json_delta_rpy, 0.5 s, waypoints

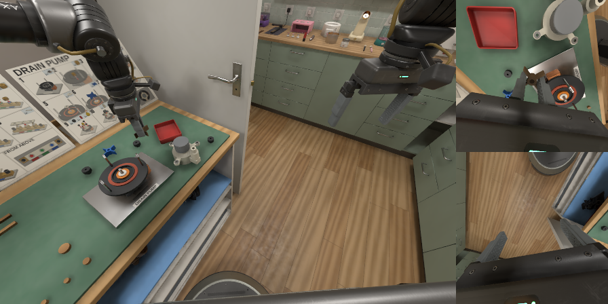R 425 -318 1125, 0 0 -100, 0 100 0, 110. L 571 252 995, -1 0 -100, -97 -23 1, 23. Camera 129 -5 1361, 67 -4 -74, -6 -100 0

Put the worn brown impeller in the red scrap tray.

{"right": {"position": {"x": 0.1, "y": 0.3, "z": 0.1}, "rotation": {"roll": 0.1, "pitch": 0.0, "yaw": 0.0}}, "left": {"position": {"x": 112.5, "y": -33.1, "z": -54.1}, "rotation": {"roll": 0.2, "pitch": -0.3, "yaw": 3.9}, "grip": 0.13}}
